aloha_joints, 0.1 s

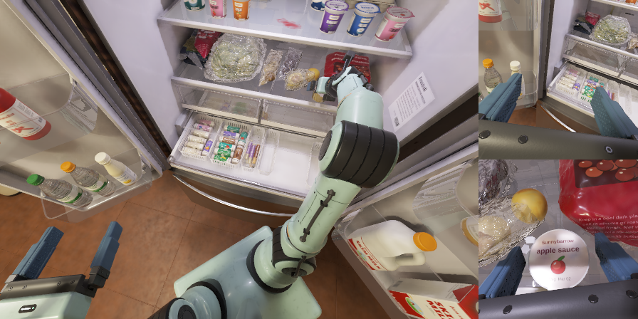R joints 129 -10 77 95 27 24 148, 360 -601 1123, 58 -47 -67, -63 -78 0, 94. L joints 2 -65 0 139 30 40 126, 188 186 1250, 88 -38 -29, -41 -91 -3, 94. Torso joints 327. Camera 13 -33 1596, 43 -24 -87, -49 -87 0
[0.033, -1.132, -0.003, 2.427, 0.519, 0.700, 2.196, 1.00, 2.253, -0.180, 1.336, 1.652, 0.473, 0.412, 2.576, 1.00, 0.327]

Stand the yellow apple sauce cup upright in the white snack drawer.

[0.033, -1.132, -0.003, 2.426, 0.519, 0.700, 2.197, 1.00, 2.257, -0.179, 1.341, 1.651, 0.471, 0.410, 2.577, 1.00, 0.327]
